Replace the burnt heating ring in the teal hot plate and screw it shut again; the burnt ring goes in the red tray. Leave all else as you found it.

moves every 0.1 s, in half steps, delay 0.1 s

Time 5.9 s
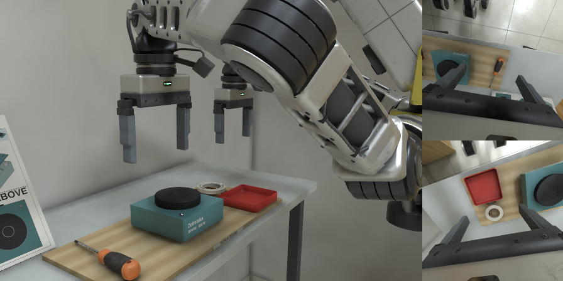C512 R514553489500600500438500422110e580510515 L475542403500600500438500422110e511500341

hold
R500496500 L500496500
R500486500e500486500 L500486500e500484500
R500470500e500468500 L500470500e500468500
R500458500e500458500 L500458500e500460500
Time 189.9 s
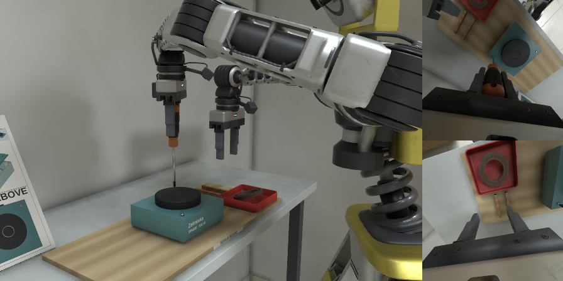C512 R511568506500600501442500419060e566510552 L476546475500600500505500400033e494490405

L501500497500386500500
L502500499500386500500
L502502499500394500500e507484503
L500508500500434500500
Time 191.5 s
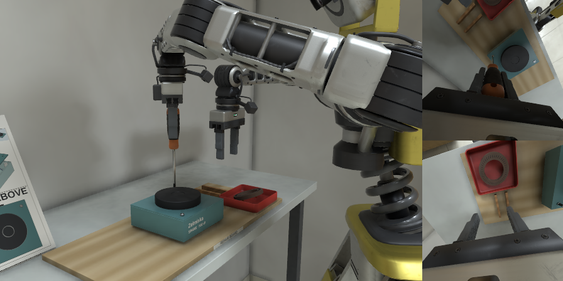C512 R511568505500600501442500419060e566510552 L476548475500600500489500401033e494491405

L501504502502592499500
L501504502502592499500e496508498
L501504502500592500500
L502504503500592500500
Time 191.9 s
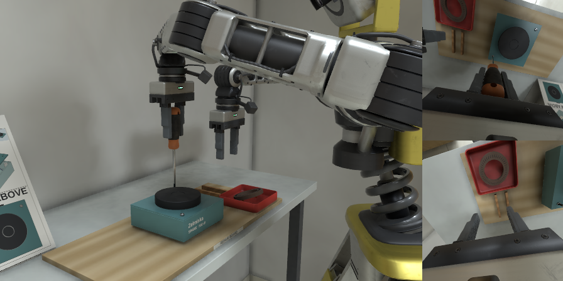C512 R511568505500600501442500419060e566510552 L476548475500600500429500430033e493493405

L501504502502592499500
L501504502502592499500e497506495
L503504501502592499500
L503504501502590499500
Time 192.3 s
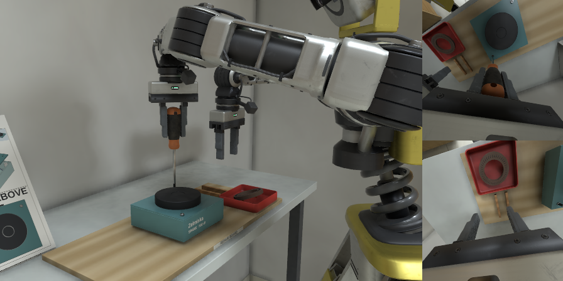C512 R511568505500600501442500419060e566510552 L476548475499600500400499491033e492495405

L503504501502590499500
L500504500502592499500e496506498
L500504500502594499500
L502504499500594500500
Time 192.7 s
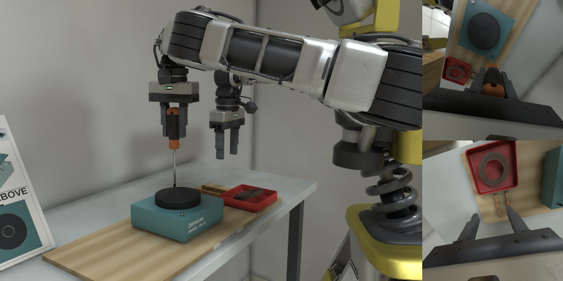C512 R511568505500600501442500419060e566510552 L476548475499600500416500555033e492496404

L502504499500594500500e497506499
L500504500502594499500
L500504500501590497500
L500504500500570500500
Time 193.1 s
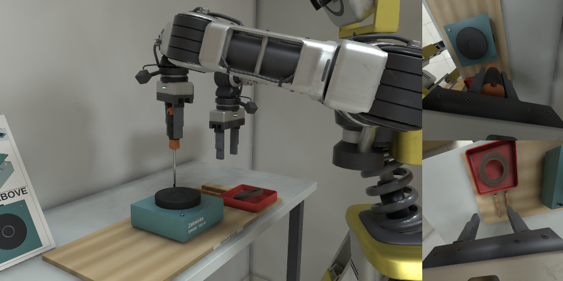C512 R511568505500600501442500419060e566510552 L476548474500600500468500595033e491498404

L502504499500548500500
L500504500502538499500e498498497
L500500500500496500500
hold
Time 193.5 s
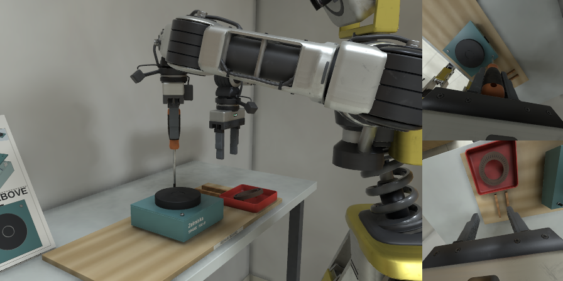C512 R511568506500600501442500419060e566510552 L476548474500600500497500600033e491497404

hold
hold
hold
L500490500
L500482500500498500500
